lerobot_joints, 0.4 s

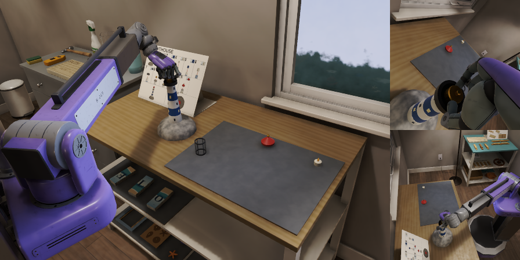R joints -43 96 179 -37 -105 100, 593 354 1047, 0 0 -100, 43 -90 0, 7, tips 17 27 104, 18 67 105, 7 32 71, -8 28 66, -17 31 57. Torso joints 676. Camera 23 -703 1565, 45 71 -54, 81 -58 -9
{"j1.pos": -42.9, "j2.pos": 96.3, "j3.pos": 179.0, "j4.pos": -36.7, "j5.pos": -105.1, "j6.pos": 100.2, "grip.pos": 8, "thumb_x.pos": 17.3, "thumb_y.pos": 27.2, "thumb_z.pos": 104.2, "index_x.pos": 17.5, "index_y.pos": 66.9, "index_z.pos": 105.5, "middle_x.pos": 6.5, "middle_y.pos": 32.1, "middle_z.pos": 71.2, "ring_x.pos": -8.0, "ring_y.pos": 28.3, "ring_z.pos": 65.7, "little_x.pos": -16.8, "little_y.pos": 30.6, "little_z.pos": 57.1, "t1.pos": 675.9}

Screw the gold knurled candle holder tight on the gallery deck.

{"j1.pos": -42.9, "j2.pos": 96.4, "j3.pos": 177.0, "j4.pos": -36.9, "j5.pos": -104.3, "j6.pos": 98.6, "grip.pos": 6, "thumb_x.pos": 17.2, "thumb_y.pos": 27.1, "thumb_z.pos": 104.3, "index_x.pos": 17.5, "index_y.pos": 66.7, "index_z.pos": 105.2, "middle_x.pos": 6.6, "middle_y.pos": 31.7, "middle_z.pos": 70.9, "ring_x.pos": -8.0, "ring_y.pos": 28.3, "ring_z.pos": 64.6, "little_x.pos": -16.7, "little_y.pos": 31.3, "little_z.pos": 56.6, "t1.pos": 675.9}
